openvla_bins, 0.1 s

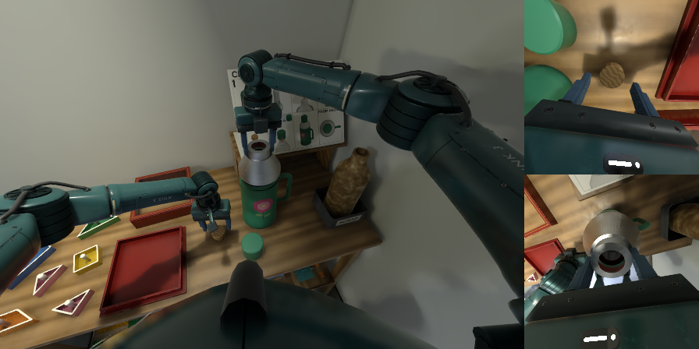R -9 -74 564, 1 71 71, 98 -15 14, 63. L -154 178 679, 1 71 70, -100 5 -3, 71. Base. Camera 678, 0 -71 -71

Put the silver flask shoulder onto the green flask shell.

128 129 129 128 128 128 115 128 128 128 128 128 128 164 128 128 128
